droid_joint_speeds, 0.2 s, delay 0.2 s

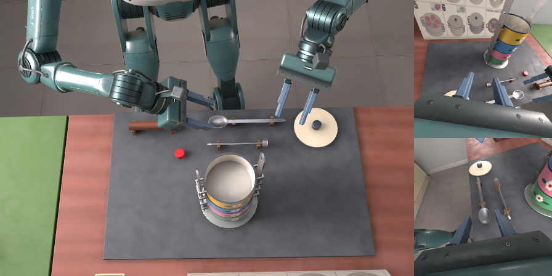R joints 31 25 -44 113 -115 68 -25, 401 35 67, 11 77 -63, 99 -14 -1, 52. L joints 27 65 -29 130 -125 56 22, 469 211 147, 67 -40 -63, -52 -86 0, 42. Torso joints 402. Base. Camera 841 1 1004, -38 3 -93, 15 99 -3

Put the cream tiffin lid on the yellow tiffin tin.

[0.00, 0.00, 0.00, 0.00, 0.00, 0.00, 0.00, 0.53, -0.80, 0.87, 0.04, -0.13, 0.03, -1.13, 0.09, 0.62, 0.000, 0.000, 0.000, 0.00]
